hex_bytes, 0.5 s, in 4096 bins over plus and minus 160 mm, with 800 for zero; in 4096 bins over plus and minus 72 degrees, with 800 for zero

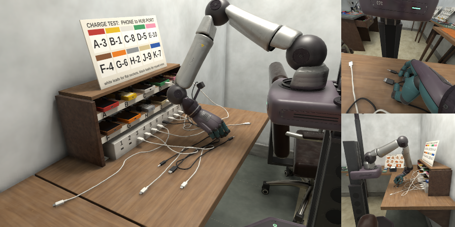R 171 457 903, 36 87 34, 69 0 -72, 11, tips 18 28 106, 17 66 108, 6 43 74, -10 40 66, -22 39 59. Base. Camera 479, -2 37 93, 100 5 0

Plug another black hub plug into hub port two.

8137F494C7717C9903E25800800800800800800800800800800800800800800800800800800
